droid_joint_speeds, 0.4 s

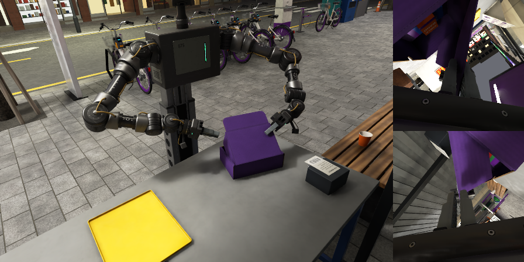R joints 44 54 -86 124 7 -18 -4, 470 -108 177, 55 78 -30, -60 12 -79, 7. L joints 70 40 -110 81 4 39 8, 564 115 148, 6 -96 -28, 60 -19 78, 8. Torso joints 788. Base. Camera 1250 -659 747, -75 43 -50, 53 84 -7

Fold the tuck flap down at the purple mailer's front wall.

[0.90, -0.37, -0.21, 0.43, -1.13, -0.90, 0.46, 1.00, -0.10, 0.02, 0.00, 0.00, 0.15, -0.01, -0.21, 1.00, -0.004, 0.000, 0.000, 0.000]
